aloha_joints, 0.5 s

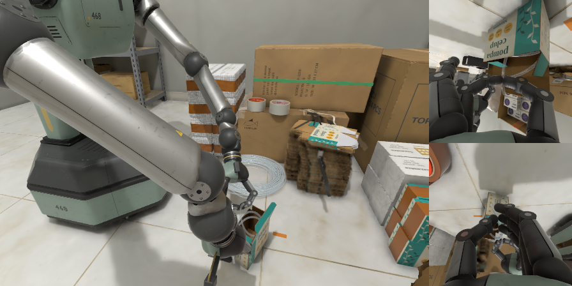R joints 64 41 -107 55 -39 25 -68, 564 -302 134, 5 44 -90, -100 2 -4, 0, tips 0 -13 145, 23 -1 145, 0 3 148, -23 1 146. L joints 45 5 -90 49 -15 5 -41, 565 -166 132, 27 -74 -62, 93 38 -5, 0, tips 0 13 130, 23 -78 145, 0 -3 133, -23 -78 145. Torso joints 216. Camera 627 -646 603, -24 86 -46, 97 25 -3
[0.790, 0.082, -1.565, 0.853, -0.257, 0.094, -0.720, 0.00, 0.000, 0.013, 0.130, 0.023, -0.078, 0.145, 0.000, -0.003, 0.133, -0.023, -0.078, 0.145, 1.112, 0.715, -1.863, 0.969, -0.682, 0.443, -1.193, 0.00, 0.000, -0.013, 0.145, 0.023, -0.001, 0.145, 0.000, 0.003, 0.148, -0.023, 0.001, 0.146, 0.216]

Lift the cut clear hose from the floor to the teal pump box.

[0.793, 0.081, -1.576, 0.849, -0.244, 0.101, -0.743, 0.00, 0.000, 0.005, 0.125, 0.023, -0.078, 0.145, 0.000, 0.010, 0.123, -0.023, -0.078, 0.146, 1.117, 0.663, -1.896, 0.945, -0.700, 0.387, -1.197, 0.00, 0.000, -0.010, 0.143, 0.023, -0.001, 0.146, 0.000, -0.002, 0.146, -0.023, 0.001, 0.146, 0.216]
